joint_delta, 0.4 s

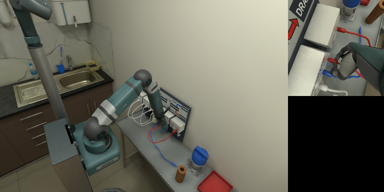R joints -9 55 105 0 117, 614 111 977, 45 61 -65, -2 -72 -69, 5, tips 17 32 106, 19 59 108, 6 45 62. Torso joints 859. Base. Camera -49 -564 1933, 45 67 -59, 84 -55 3

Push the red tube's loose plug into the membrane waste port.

R501489540473499495t503512495i502488494m500499509 B500500500
